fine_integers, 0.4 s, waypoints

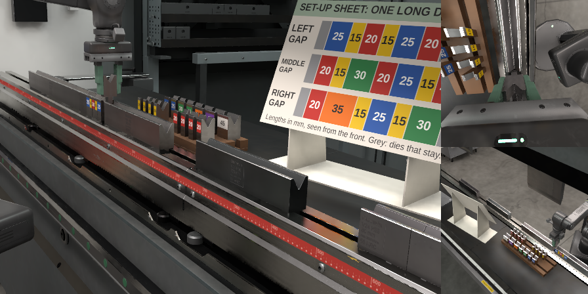R 346 -223 109, 0 0 -100, -90 43 0, 36. Base. Camera -744 -1184 339, 84 48 -25, 50 -86 3
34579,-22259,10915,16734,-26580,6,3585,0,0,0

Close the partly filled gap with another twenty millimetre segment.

34480,-22217,9876,16733,-26579,-2,2568,0,0,0
